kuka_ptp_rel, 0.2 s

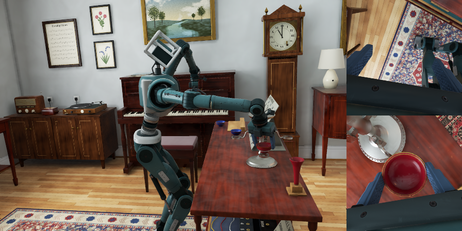R joints 94 68 -104 48 -62 76 109, 508 -578 142, 24 27 -93, 73 -69 -1, 74. L joints 153 -16 132 127 40 53 -72, 299 379 244, 0 -1 -100, -6 -100 1, 110. Torso joints 387. Base. Camera 50 -1879 592, 3 98 -21, 100 -4 -6

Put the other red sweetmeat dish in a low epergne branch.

R: PTP_REL {A1 -1.51, A2 0.28, A3 0.33, A4 -0.22, A5 1.34, A6 -0.98, A7 -1.06}
R: GRIP(66.8)
